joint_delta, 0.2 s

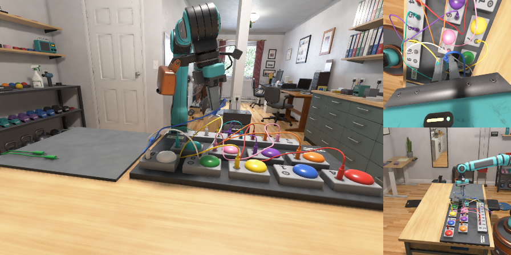R joints -31 5 93 14 85 80, 579 370 191, -17 19 -97, 78 63 -1, 10. Base. Camera 1115 511 289, -89 -35 -29, -38 92 3

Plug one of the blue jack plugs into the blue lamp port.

R494593406612595353490 B500500500
